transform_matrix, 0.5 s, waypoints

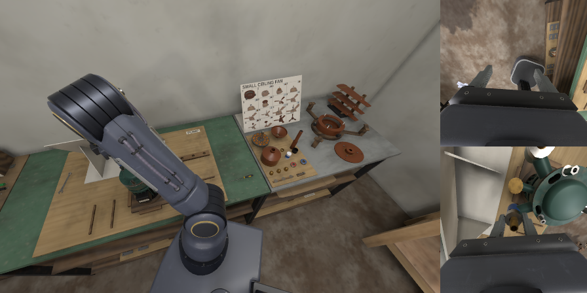R 500 -348 222, 0 0 -100, -80 61 0, 36. L 436 400 324, 0 -1 -100, 26 -96 1, 92. Base. Head -76 52. Camera -8 -73 792, 14 -60 -78, -97 -24 0
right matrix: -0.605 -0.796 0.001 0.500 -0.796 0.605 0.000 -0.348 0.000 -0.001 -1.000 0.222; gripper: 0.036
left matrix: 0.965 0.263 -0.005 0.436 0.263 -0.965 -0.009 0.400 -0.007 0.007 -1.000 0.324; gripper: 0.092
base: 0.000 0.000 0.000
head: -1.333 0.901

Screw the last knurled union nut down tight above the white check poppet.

right matrix: -0.982 0.187 -0.004 0.498 0.187 0.982 0.000 -0.348 0.004 -0.001 -1.000 0.223; gripper: 0.000
